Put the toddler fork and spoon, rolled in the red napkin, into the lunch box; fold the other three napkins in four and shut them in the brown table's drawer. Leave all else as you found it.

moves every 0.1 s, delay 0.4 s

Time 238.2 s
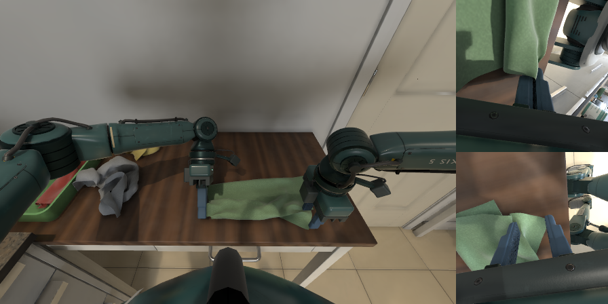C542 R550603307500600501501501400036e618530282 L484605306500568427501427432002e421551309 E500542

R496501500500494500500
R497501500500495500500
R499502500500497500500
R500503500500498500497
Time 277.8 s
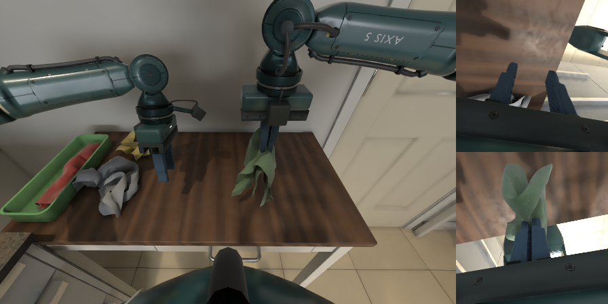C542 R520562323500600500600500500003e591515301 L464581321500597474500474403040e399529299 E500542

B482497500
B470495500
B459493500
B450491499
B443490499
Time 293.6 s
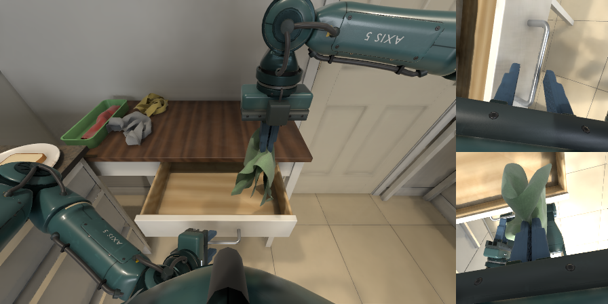C542 R520562323500600500600500500003e591515301 L490621299530573561500564423034e409566300 E500542

L493481508487497505503
R496500502500500501500 L489481511490497504500
R492501506500500503500 L484481514492498504500
R486502509500500505500 L479481517493498505500
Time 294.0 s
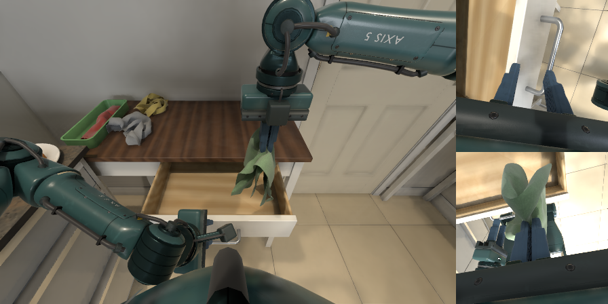C542 R520562323500600500600500500003e591515301 L488613302522585548499549413034e407554303 E500542

R482502512500500505500 L475482520494499505500
R480502514501500505500 L472482522494499504500
R477503516501500505500 L469482522493498504503
R476504516500500505500 L468482522494498505500
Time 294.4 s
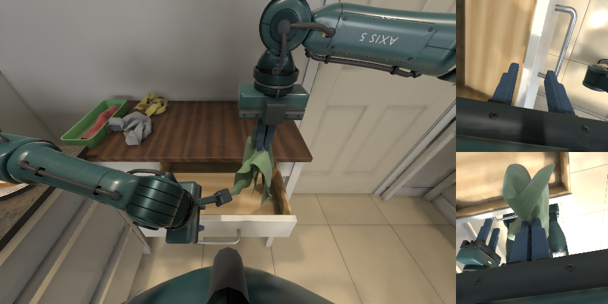C542 R517562324498600500600502499003e590516302 L482605308515592535499536407037e402544301 E500542

R476504515500499505500 L467483522494499505500
R476504513501500505500 L468484519494499504500
R477504511501500505500 L469485517494498504500
R478506508500500505500 L471486514495499504500
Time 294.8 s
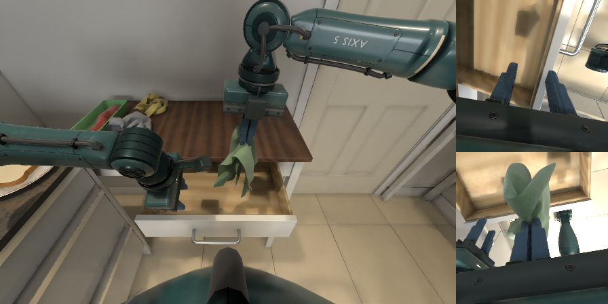C542 R508563331490600500600510500003e584518305 L469597317508596526499526404040e392536294 E500542

R479511505500500506500 L472488511497500502500e489492486
R478515503501500506500 L472490509498500501500e487495484
R477518502500500506500 L471490508
R476521502500500506500 L470490508499499500500
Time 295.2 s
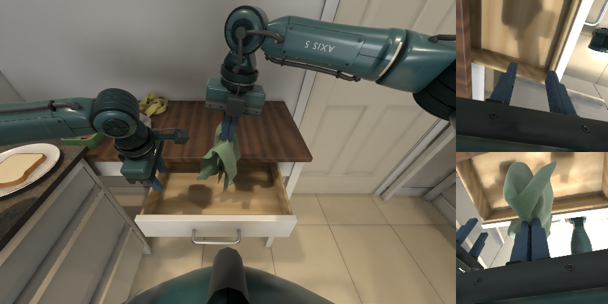C542 R498565336483599500599517500003e577521308 L456590325501598517499518402040e386533288 E500542

R476523502500500506500e490513504 L470490508498499500500
R476523502501500506500e491513503 L471491507498500500500
R477523502501500507500e491515503 L472491507
R478524502500500507500 L473492506499500501500
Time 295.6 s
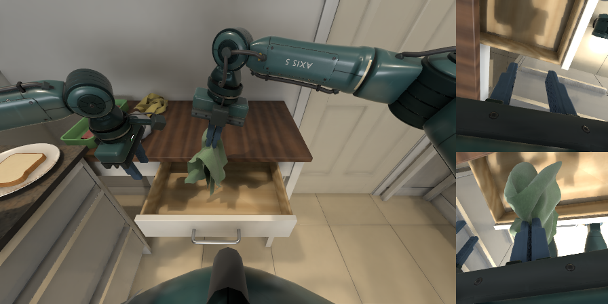C542 R488572338475597500597525500003e572525310 L443585329500599515499515401040e381531281 E500542

R479523502500500506500 L475492506498500501500
R481521501500500506500 L477493505498500500500
R483518501500500506500 L479494505
R486515501500500506500 L483495504498500500500
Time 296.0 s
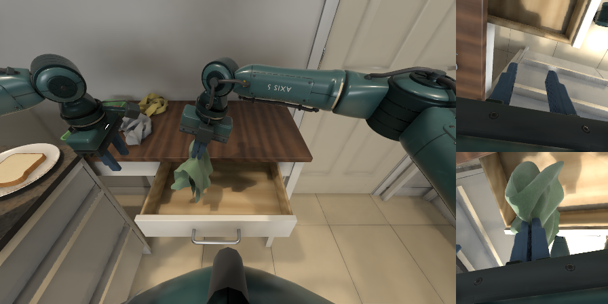C542 R477582338466594500594534500003e567532312 L430581333500599512499512401040e376531275 E500542

R489512501500500506500 L486496502
R493507501500500504500 L492497501
hold
hold
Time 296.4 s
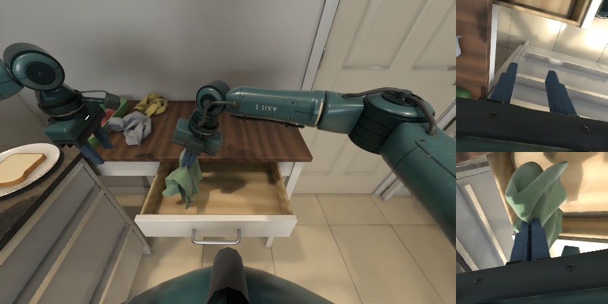C542 R469591339458591500591542500003e563539313 L421578335501600510499510400040e374531271 E500542

L500500501
hold
hold
hold
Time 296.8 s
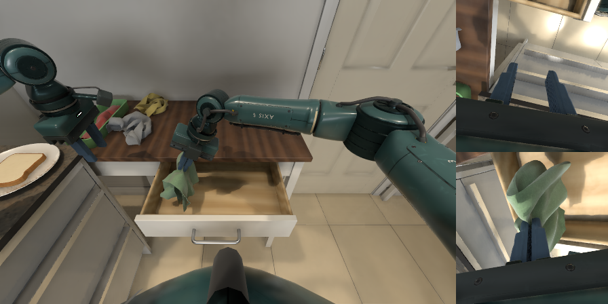C542 R467594339453589500589547500003e562543313 L418577335501600508499508400040e374531270 E500542

hold
hold
hold
hold
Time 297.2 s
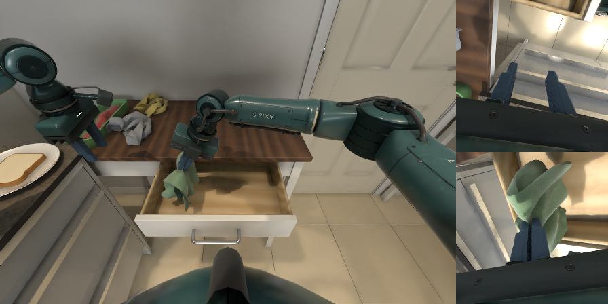C542 R467593339454589500589546500003e562543313 L418577336500600509499509400040e374531270 E500542

hold
R498502500500500496500
R496503500500500490500
R492503500500500487500
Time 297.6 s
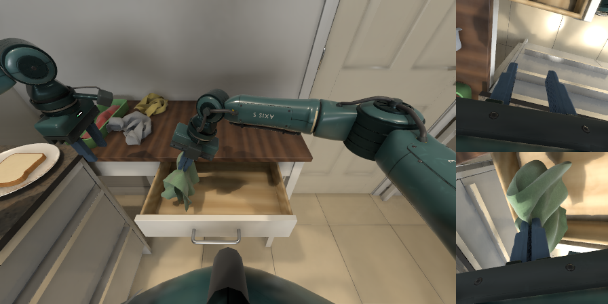C542 R467593339454589500589546500003e562543313 L418577336500600509499509400040e374531270 E500542

R490504500501500487500
R490504500501500488500
R491505500500501488500
R492505500500501488500
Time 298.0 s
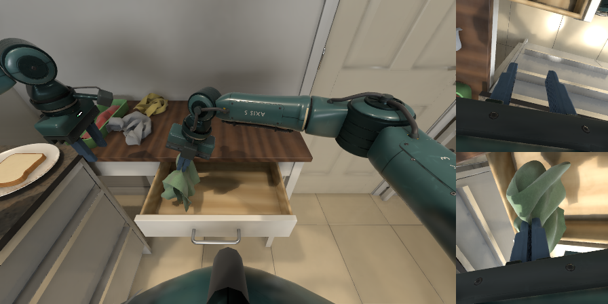C542 R465594339462593500593538500003e558541313 L418577336500600509499509400040e374531270 E500542

R495505500500500488500
R500506500
R504508499501500500500
R508510500500500503500
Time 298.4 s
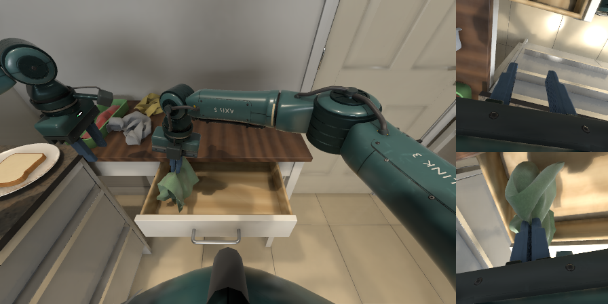C542 R461596339480598500598520499003e543538312 L418577336500600508499508400040e374531270 E500542

R509511500500500504500
R509511500500500504500
R510510500500500503500
R510509500500500503500
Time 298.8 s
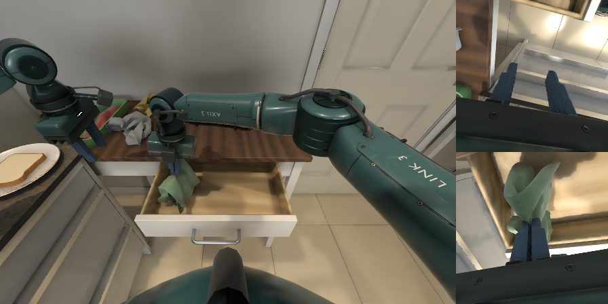C542 R462599339487599501599513500003e537538310 L418577336500600509499509400040e374531270 E500542

R511509500500500504500
R512508500500500504500
R512508500499500505500
R511508499499500505500
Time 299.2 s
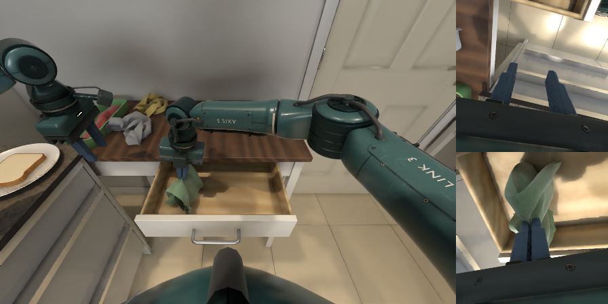C542 R466604339482598500598518500003e544540312 L418577336500600509499509400040e374531270 E500542

R510507500500500505500
R508505500500500504500
R506504500500500504500
R503502500
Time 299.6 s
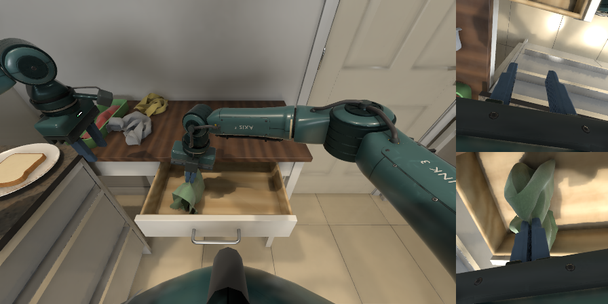C542 R471608339475597500597525499003e553543313 L418577336500600509499509400040e374531270 E500542

hold
R500500500
hold
hold
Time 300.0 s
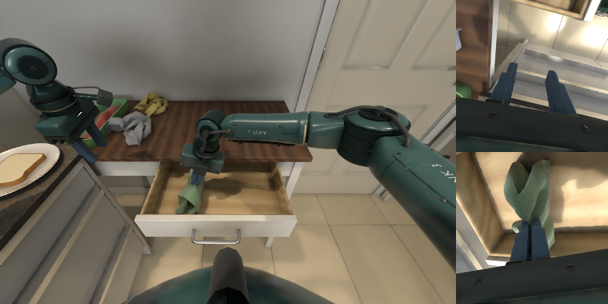C542 R474610339469595500595531500003e560546313 L418577336500600509499509400040e374531270 E500542

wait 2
R503500500500500501500
R507499500
R511499500500499502500
R513499500
R515500500500500501500
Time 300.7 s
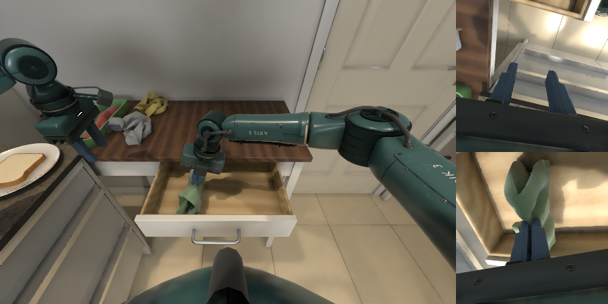C542 R474610339469595500595531500003e560546312 L418577336500600509499509400040e374531270 E500542

R514500500500500501500
R514501500500500503500
R514503500499500504500
R514506500499500504500
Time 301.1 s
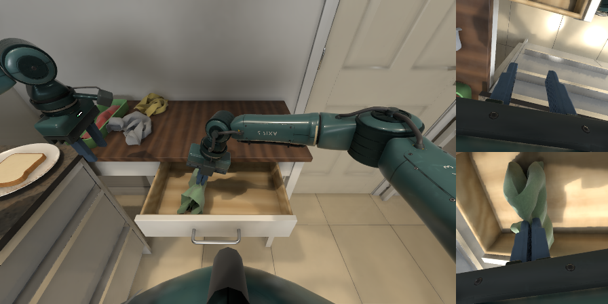C542 R478610339467594500594533500003e566546312 L418577336500600509499509400040e374531270 E500542

R514507500500500503500
R512506500500500504500
R509505500500500504500
R504503500
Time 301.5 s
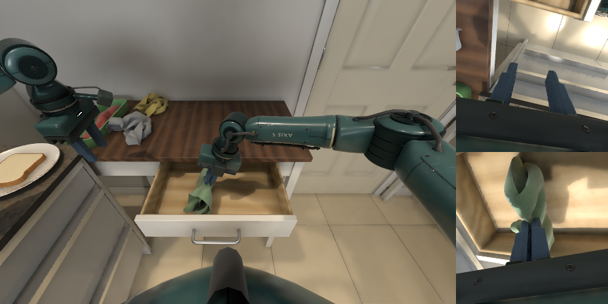C542 R485610339463593500593537500003e573547311 L418577336500600509499509400040e374531270 E500542

hold
R500500500
hold
hold
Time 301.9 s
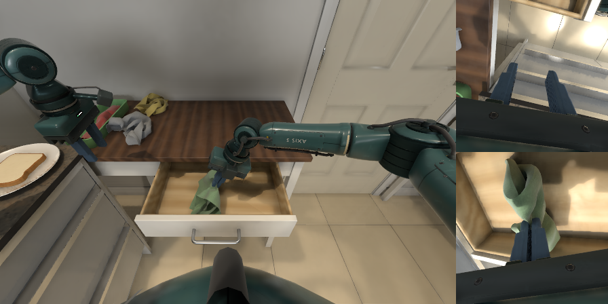C542 R490613339458591500591542500003e580550308 L418577336500600509499509400040e374531270 E500542

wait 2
R502502500500500502500
R504504501500500504500
R507506501500500505500
R509507501500500505500
R510509501500500505500
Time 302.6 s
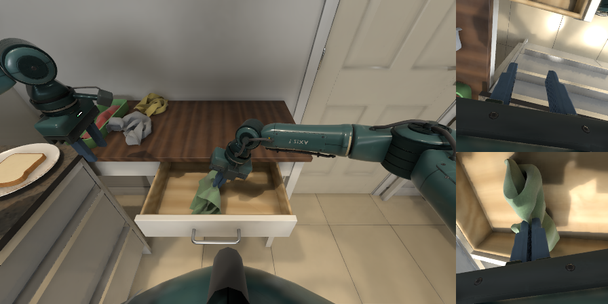C542 R490613339457590500590543500003e581550308 L418577336500600509499509400040e374531270 E500542

R510510501500500504500
R510509501500500504500
R510509501500500504500
R509510502500500504500
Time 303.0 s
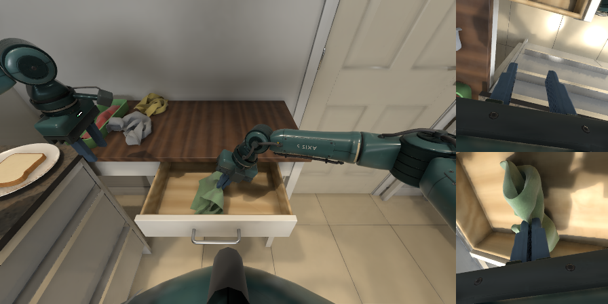C542 R493616340451587500587549500003e585553306 L418577336500600509499509400040e374531270 E500542

R509510502500500504500
R509510502500500504500
R509511502500500504500
R508511502500500504500
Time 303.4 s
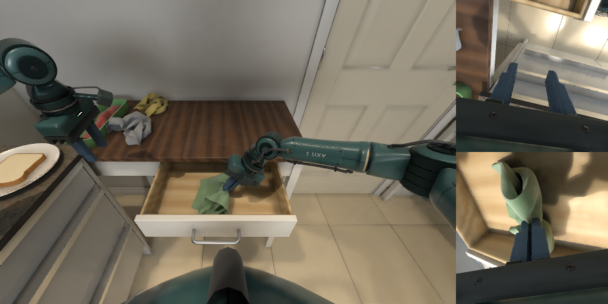C542 R498620341446584500584554500003e590557303 L418577336500600509499509400040e374531270 E500542

R508510502500500504500
R508510501500500503500
R508511502500500503500
R507511501500500503500
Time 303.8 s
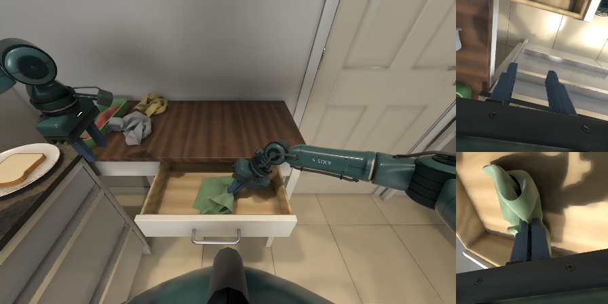C542 R502625341441581500581559500003e594562300 L418577336500600509499509400040e374531270 E500542

R506508501
R503504501500500501500
hold
hold
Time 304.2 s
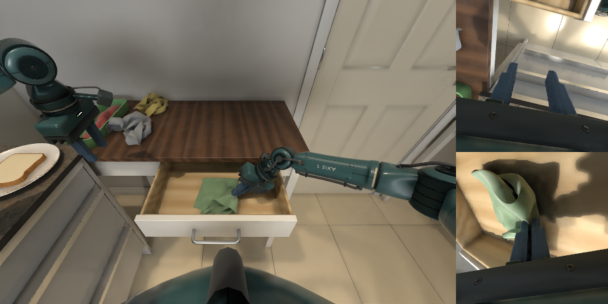C542 R505629342437578500578563500003e596566297 L418577336500600509499509400040e374531270 E500542

R500500499
R500500499500500500510
R500500500500500500506
R500500500500500500506
R500499500e500496501
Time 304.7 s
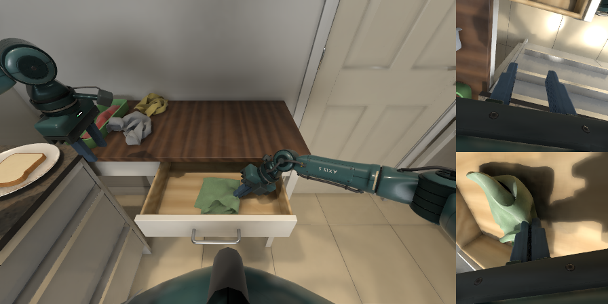C542 R506631343436577500577564500003e596567296 L418577336500600509499509400040e374531270 E500542

R500499500500500500508
R500498501
R500498500
R502493500
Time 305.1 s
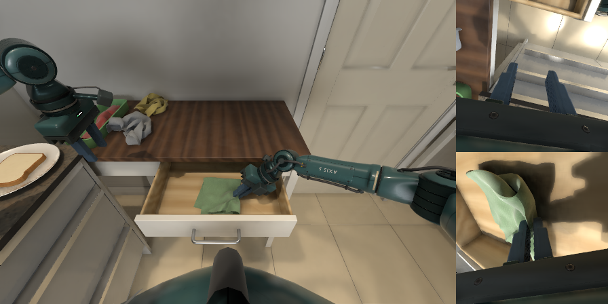C542 R506631342436577500577564500010e597567296 L418577336500600509499509400040e374531270 E500542

R506488500
R508484500
R509483500500500499505
R512481499500500494500
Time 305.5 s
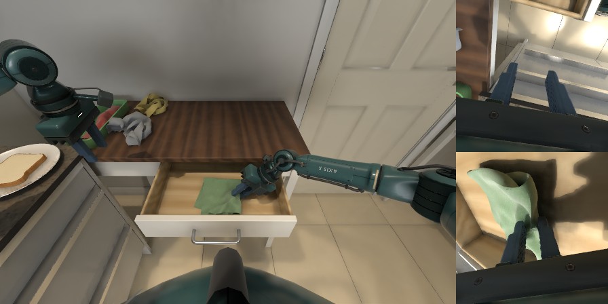C542 R506631342436577500577564500018e597567296 L418577336500600509499509400040e374531270 E500542

R515480498500500488503
R516479497500500485500
R517479497500500484504
R515482497500500485500
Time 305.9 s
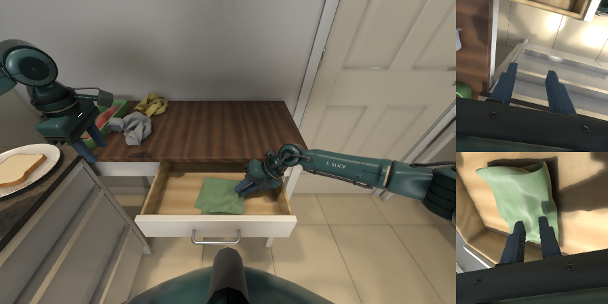C542 R509624342436577500577564501023e600563295 L418577335500600509499509400040e374531270 E500542

R512487497500500486500
R507493499500500491500
R502498500
hold
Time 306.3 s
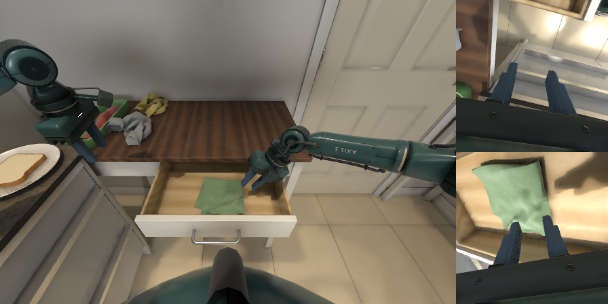C542 R516615341453588500588547501030e602552297 L418577336500600509499509400040e374531270 E500542

hold
R493501499499501497495
R486503499499501494500
R480504499500501493493e477495514
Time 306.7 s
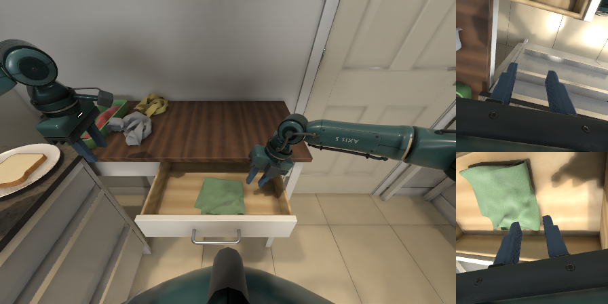C542 R520612340466594501594534500030e600547299 L418577335500600508499509400040e374531270 E500542

R476505497500502494493e473494515
R471505497499502494500
R469505497499502493493
R467506497500502493500
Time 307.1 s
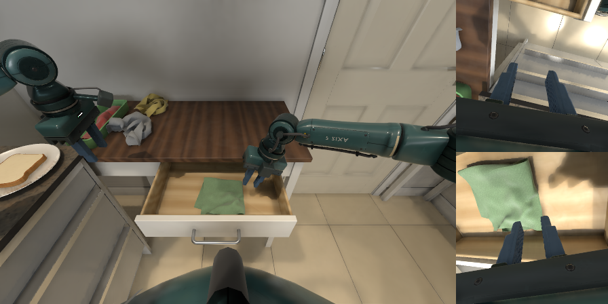C542 R516612340471596500596529499023e597547302 L418577335500600509499509400040e374531270 E500542

R467507496500501494497
R468507496500501494500
R470508497500502494500
R471509497500503495500
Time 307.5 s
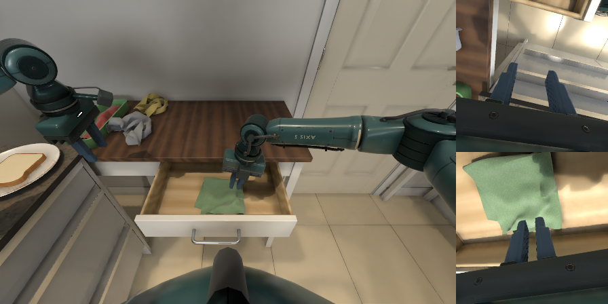C542 R503614339481598500598519496012e583545308 L418577335500600508499508400040e374531270 E500542

R472511496500503495497
R473514496500503495500
R474515496500503496500
R479515497500503496500
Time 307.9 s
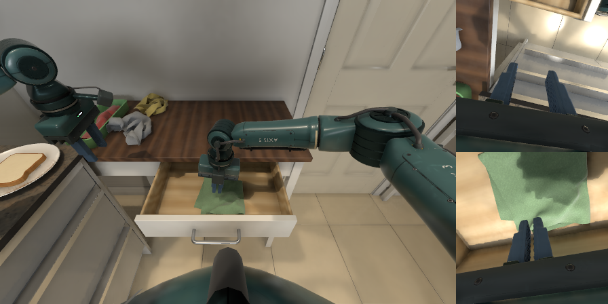C542 R489618337490599500599510493007e565546312 L418577336500600509499509400040e374531270 E500542

R484515498500502496500
R491515499500501498500
R497514500
R500513500
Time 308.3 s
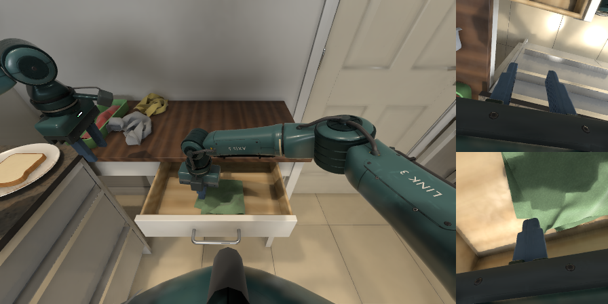C542 R477624336497600499599503488000e549549312 L418577335500600509499509400040e374531270 E500542

R501510500
R500505500
R500502500
hold
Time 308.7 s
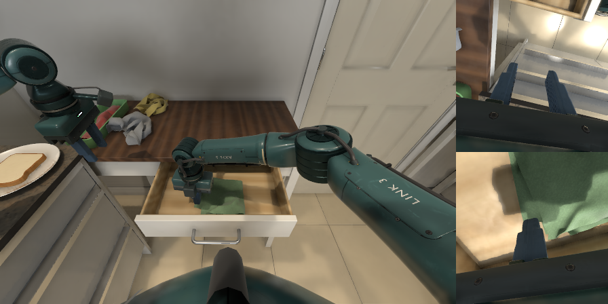C542 R474631335500600499599500487000e541553310 L418577336500600509499509400040e374531270 E500542

hold
hold
R500501500
R499503500501500499500
R499504500
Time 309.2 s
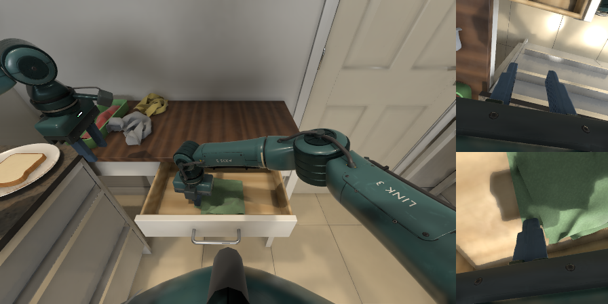C542 R474633335500600499599500487000e541555310 L418577336500600509499509400040e374531270 E500542

R499503500
R499502500
hold
hold
hold
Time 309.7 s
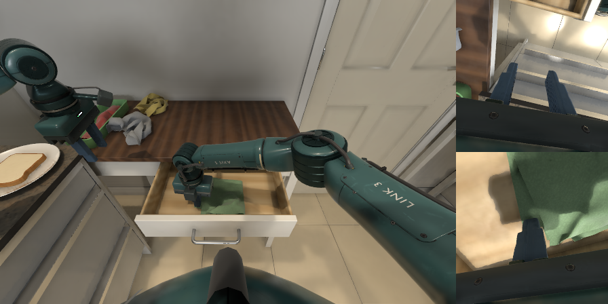C542 R474634335501600500599499486000e540555309 L418577336500600509499509400040e374531270 E500542

hold
R500501500
hold
R500502500
R500502500
R500502500
R500502500
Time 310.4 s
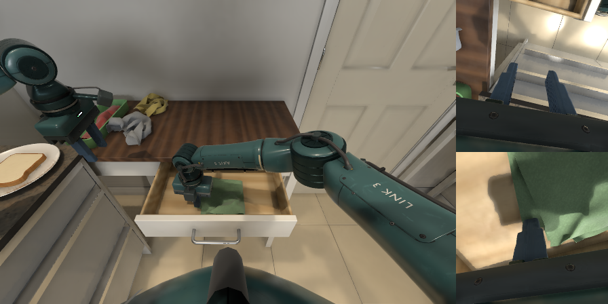C542 R474634335501600500599499487000e540556309 L418577336500600509499509400040e374531270 E500542

R500502500
hold
hold
hold
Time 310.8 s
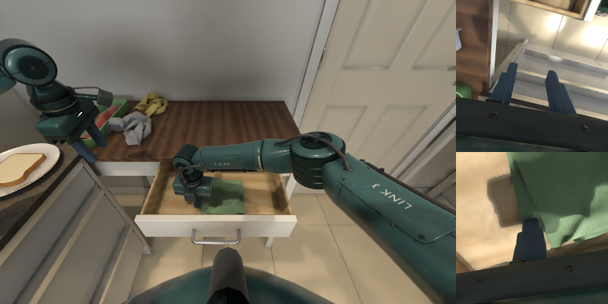C542 R474635335501600500599499487000e540556309 L418577336500600509499509400040e374531270 E500542

hold
R501501499500498500500
R501502497500497500500
R501502495500497500500
R501502494500496500500
R502502494500496500500
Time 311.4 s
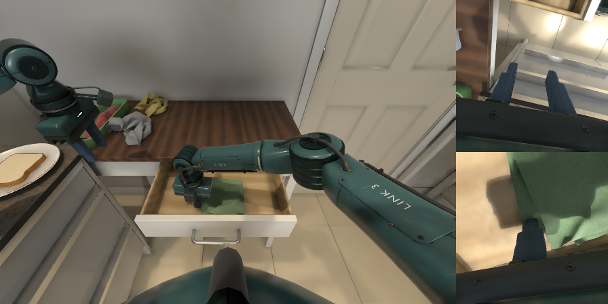C542 R474636335501600500599499487000e540557309 L418577336500600509499509400040e374531270 E500542

R502502493499496500500
R502502493499497500500
R502502493500497500500
R502502493500496500500
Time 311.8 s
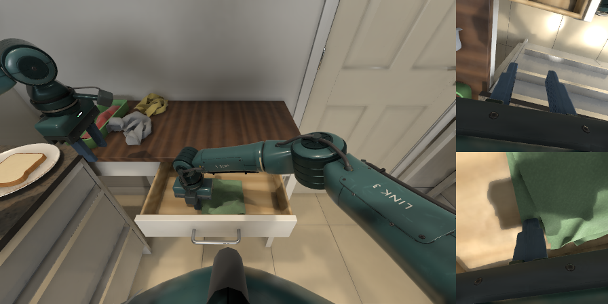C542 R474636334501600501600500492000e541556309 L418577336500600509499509400040e374531270 E500542

R502502493500496500500
R502502494500496500500
R502502495499497500500
R502502496499497500500
